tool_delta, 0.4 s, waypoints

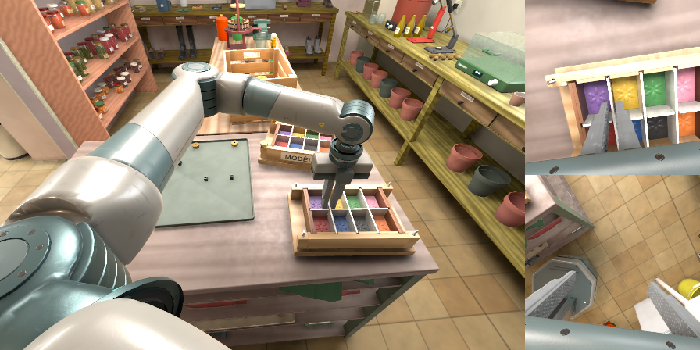R 525 395 16, 0 100 0, 83 0 -56, 128. L 182 511 401, 0 100 0, 100 0 1, 13. Base. Head 34 45. Camera 1426, 0 71 71, 100 0 0

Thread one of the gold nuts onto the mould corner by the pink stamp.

R500500500500500500500 L537452442500500500500 B500500500
